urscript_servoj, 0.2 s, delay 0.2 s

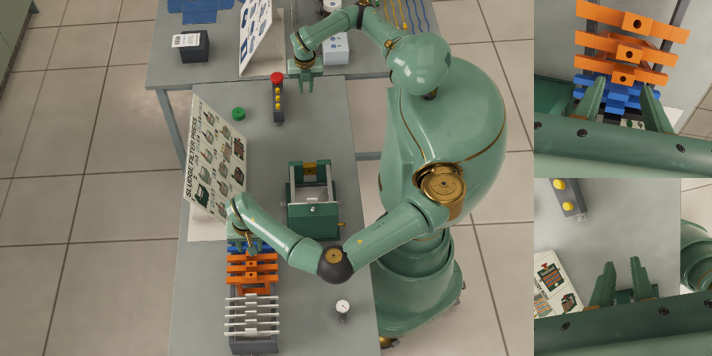R joints 50 72 -35 128 135 -134 9, 359 -345 239, -1 -1 -100, -100 0 1, 20. L joints 90 34 -90 80 117 -102 -13, 558 208 173, 1 -1 -100, 100 -1 1, 46. Torso joints 340. Base. Camera 423 969 1584, 5 -58 -81, -100 2 -7
servoj([0.8727, 1.2642, -0.6187, 2.2405, 2.3588, -2.3371, 0.1537]) # right
rq_move(208) # right
servoj([1.5740, 0.5978, -1.5747, 1.3878, 2.0438, -1.7824, -0.2323]) # left
rq_move(149) # left
set_torso([0.340])
set_base([0.000, 0.000, 0.0000])

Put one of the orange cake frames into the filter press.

servoj([1.5064, 0.5804, -1.5773, 1.3606, 1.9618, -1.7201, -0.2636]) # left
set_base([0.000, 0.000, 0.0003])
